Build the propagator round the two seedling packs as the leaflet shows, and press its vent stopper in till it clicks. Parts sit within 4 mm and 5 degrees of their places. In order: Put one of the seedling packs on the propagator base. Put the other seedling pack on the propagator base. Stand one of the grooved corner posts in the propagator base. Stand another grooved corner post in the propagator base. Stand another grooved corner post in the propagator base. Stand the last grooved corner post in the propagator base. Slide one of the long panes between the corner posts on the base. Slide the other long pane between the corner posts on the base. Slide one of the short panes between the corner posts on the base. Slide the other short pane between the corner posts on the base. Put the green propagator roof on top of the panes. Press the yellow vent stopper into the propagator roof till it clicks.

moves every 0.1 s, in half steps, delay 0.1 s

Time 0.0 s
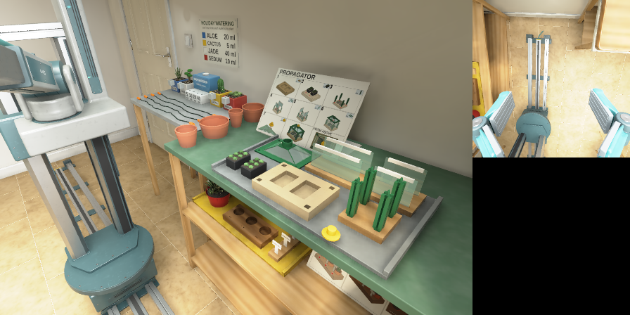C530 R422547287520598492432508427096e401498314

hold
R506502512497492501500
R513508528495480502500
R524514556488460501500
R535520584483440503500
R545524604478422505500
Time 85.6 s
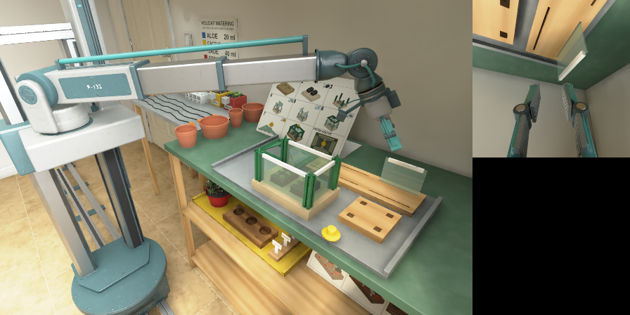C530 R603585411547585475543503590031e550538427

R568532515494548488500
R560546513494546486500
R547552509495540487500
R528552507494532488500
R514540502497522492500
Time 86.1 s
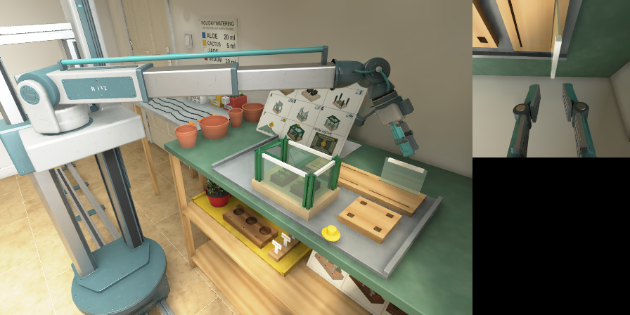C530 R615593413543580457570501572031e565547439

hold
hold
R500504500
hold
hold
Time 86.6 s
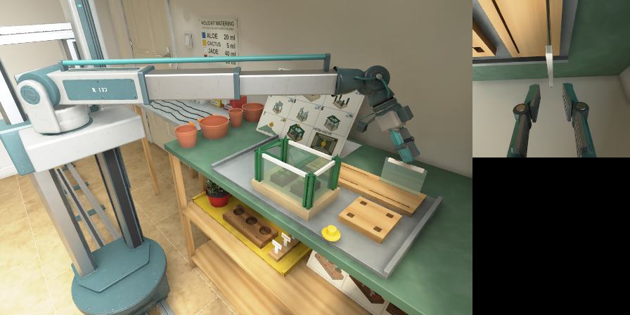C530 R616597413542578454575500567031e568553442

R500520500
R499540502
R499554502
R500552500
R500536500
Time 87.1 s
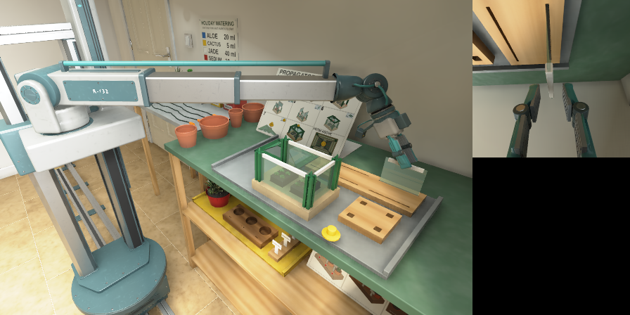C530 R616603414542578454575500567031e568557442

R500520500
hold
R500502500500500500469
R500500500
hold
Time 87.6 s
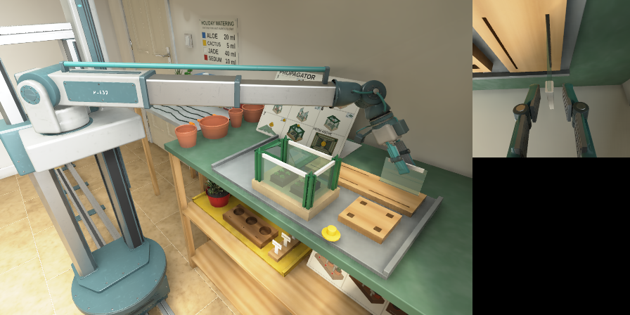C530 R616607414542578454575500567031e568561442

hold
hold
hold
hold
hold
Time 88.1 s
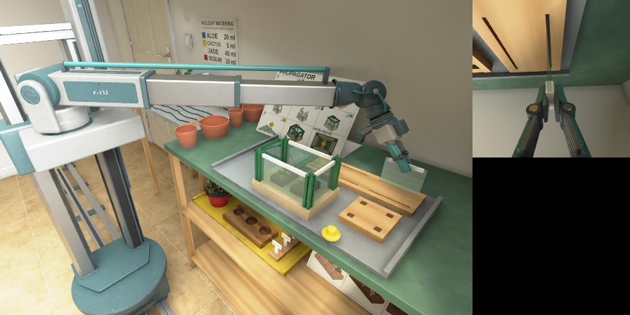C530 R616607414542578454575500567006e568561442

hold
hold
R500480500
R500456500500498500500
R495422502500490500500
R485400504500478500500
